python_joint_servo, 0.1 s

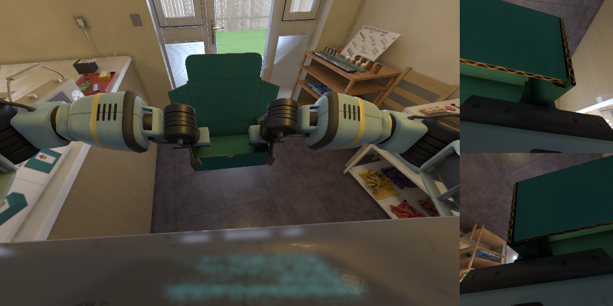R joints 91 38 -88 116 -124 83 -104, 485 -134 127, 48 3 -87, -6 100 1, 9. L joints 101 29 -99 114 -122 82 -88, 482 96 129, 50 3 -86, -5 100 0, 9. Torso joints 513. Base. Head -3 49. Camera 99 -5 525, 65 -4 -76, -6 -100 0
right.servo_j([1.595, 0.668, -1.531, 2.023, -2.167, 1.441, -1.815])
right.gripper.move(0.009)
left.servo_j([1.765, 0.514, -1.730, 1.982, -2.128, 1.424, -1.543])
left.gripper.move(0.009)
torso.move(0.513)
base.move(0.000, 0.000, 0.000)
head.move(-0.056, 0.854)

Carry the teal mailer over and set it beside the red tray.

right.servo_j([1.596, 0.676, -1.530, 2.033, -2.166, 1.441, -1.816])
right.gripper.move(0.008)
left.servo_j([1.766, 0.521, -1.731, 1.994, -2.133, 1.427, -1.537])
left.gripper.move(0.008)
base.move(0.011, -0.002, 0.018)
head.move(-0.056, 0.853)
